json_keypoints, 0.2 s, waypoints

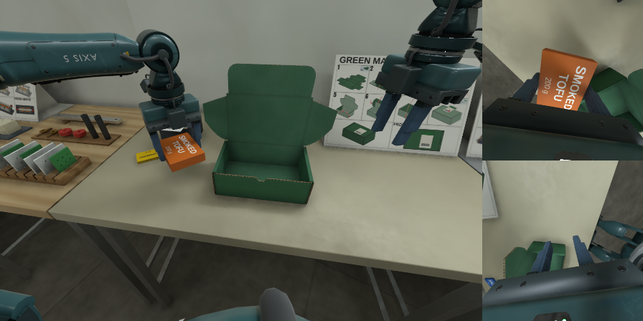R 466 -214 202, 0 1 -100, -93 -36 0, 40. L 467 216 115, 0 1 -100, 67 -74 -1, 79. Base. Head 9 38. Camera 114 13 381, 77 12 -62, 15 -99 0
{"right": {"points": [466.1, -215.1, 322.2, 493.9, -203.6, 202.2, 437.7, -225.1, 202.2]}, "left": {"points": [467.6, 215.2, 235.5, 500.4, 179.0, 115.1, 434.0, 253.1, 115.9]}, "base": [0.0, 0.0, 0.000], "head": [0.151, 0.670]}

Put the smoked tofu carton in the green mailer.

{"right": {"points": [466.1, -215.4, 322.2, 493.9, -203.8, 202.2, 437.6, -225.3, 202.2]}, "left": {"points": [482.0, 158.7, 241.5, 502.4, 119.8, 121.1, 461.2, 199.4, 121.8]}, "base": [-0.1, 0.0, 0.000]}
